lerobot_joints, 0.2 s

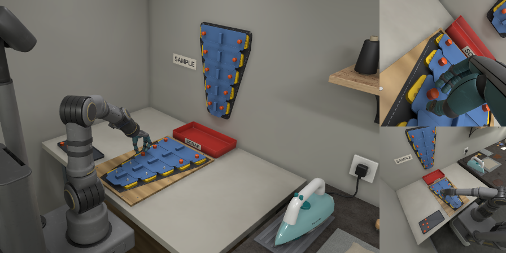R joints -88 4 -57 121 -34 29 59, 438 185 51, 0 0 -100, 100 -2 0, 25, tips 12 20 105, 18 57 106, 3 57 105. Torso joints 483. Base. Camera -379 -830 809, 66 60 -44, 69 -73 4
{"j1.pos": -87.8, "j2.pos": 4.4, "j3.pos": -56.8, "j4.pos": 121.3, "j5.pos": -33.7, "j6.pos": 28.5, "j7.pos": 59.0, "grip.pos": 30, "thumb_x.pos": 12.1, "thumb_y.pos": 20.1, "thumb_z.pos": 105.1, "index_x.pos": 18.0, "index_y.pos": 57.2, "index_z.pos": 105.7, "middle_x.pos": 2.9, "middle_y.pos": 57.2, "middle_z.pos": 105.3, "t1.pos": 482.7, "forward.pos": 0.0, "left.pos": 0.0, "turn_left.pos": 0.0}

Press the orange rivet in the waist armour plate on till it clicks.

{"j1.pos": -89.5, "j2.pos": 2.6, "j3.pos": -57.0, "j4.pos": 123.3, "j5.pos": -38.1, "j6.pos": 29.1, "j7.pos": 63.5, "grip.pos": 32, "thumb_x.pos": 12.3, "thumb_y.pos": 19.9, "thumb_z.pos": 105.0, "index_x.pos": 18.0, "index_y.pos": 58.2, "index_z.pos": 105.7, "middle_x.pos": 3.0, "middle_y.pos": 58.2, "middle_z.pos": 105.3, "t1.pos": 482.7, "forward.pos": -0.1, "left.pos": 0.0, "turn_left.pos": 0.0}
